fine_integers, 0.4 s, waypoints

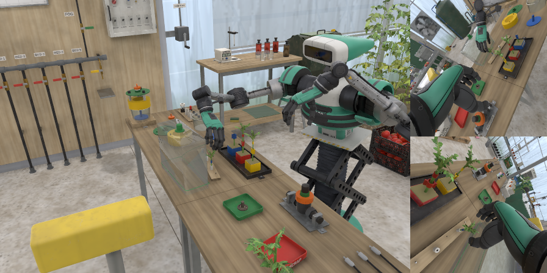R 647 -169 130, 24 -1 -97, 2 100 -1, 57, tips 15 11 125, 21 83 126, 4 83 125, -12 84 122, -28 85 109. L 496 141 279, 7 -1 -100, -64 76 -5, 58, tips 15 -10 124, 21 -83 126, 4 -83 126, -12 -84 122, -28 -85 109. Base. Camera 1436 803 743, -56 -72 -42, -78 63 -5
64699,-16860,13042,208,28976,-126,5677,1513,1093,12462,2104,8265,12569,428,8276,12514,-1230,8407,12184,-2776,8539,10917,49562,14087,27901,-10541,28898,-511,5764,1502,-1046,12450,2123,-8294,12556,397,-8326,12570,-1243,-8379,12200,-2766,-8547,10915,0,0,0

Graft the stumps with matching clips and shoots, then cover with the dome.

65097,-16867,11264,216,28972,-116,5693,1522,1110,12459,2124,8327,12567,407,8283,12502,-1234,8399,12183,-2778,8593,10905,49561,14101,27885,-10543,28899,-512,5751,1472,-1013,12470,2119,-8313,12556,393,-8343,12573,-1246,-8398,12199,-2770,-8610,10908,0,-2,-2
